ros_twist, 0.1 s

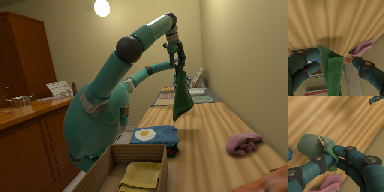R 504 -19 1131, 13 36 -92, 68 64 35, 0, tips 0 -12 145, 12 3 146, -12 4 147. L 516 220 989, 11 -71 -70, 99 -1 16, 50, tips 0 34 145, 12 -33 147, -12 -33 147. Base. Camera 512 -887 1156, -24 95 -18, 97 22 -12

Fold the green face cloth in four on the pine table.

right_twist: {linear: {x: 0.000, y: 0.000, z: 0.000}, angular: {x: 0.00, y: 0.00, z: 0.00}}
right_gripper: {position: 0.000}
right_thumb: {thumb_x: 0.000, thumb_y: 0.000, thumb_z: 0.000}
right_index: {index_x: 0.000, index_y: 0.000, index_z: 0.000}
right_middle: {middle_x: 0.000, middle_y: 0.000, middle_z: 0.000}
left_twist: {linear: {x: 0.000, y: 0.000, z: 0.000}, angular: {x: 0.00, y: 0.00, z: 0.00}}
left_gripper: {position: 0.050}
left_thumb: {thumb_x: 0.000, thumb_y: 0.000, thumb_z: 0.000}
left_index: {index_x: 0.000, index_y: 0.000, index_z: 0.000}
left_middle: {middle_x: 0.000, middle_y: 0.000, middle_z: 0.000}
cmd_vel: {linear: {x: 0.000, y: 0.000}, angular: {z: 0.00}}
